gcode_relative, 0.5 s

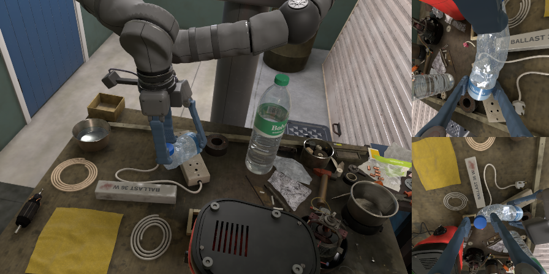R 595 -142 175, -1 11 -99, -100 -5 0, 50. L 473 -105 84, 24 43 -87, -6 -89 -46, 56. Camera 1093 -38 648, -76 -3 -65, -12 99 9

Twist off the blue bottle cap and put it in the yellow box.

T1 G91 G1 X0.2 Y0.1 Z-1.0 A0.0 B0.0 C0.0 S19.2
T2 G91 G1 X0.0 Y0.0 Z0.0 A0.0 B0.0 C0.0 S48.3
